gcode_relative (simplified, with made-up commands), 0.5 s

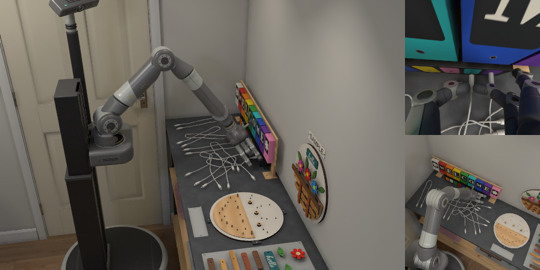R 760 7 895, 56 -10 -83, -2 -99 11, 4, tips 0 -17 158, 30 94 176, 0 11 161, -30 95 177. Base. Camera 215 -1890 2144, 13 85 -50, 99 -16 -1

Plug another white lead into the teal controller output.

G91 G1 X3.3 Y-0.7 Z-0.2 A0.0 B0.2 C0.0 S0.5
M100 (thumb) 0.0 10.1 -7.6
M100 (middle) 0.0 -14.9 -14.1
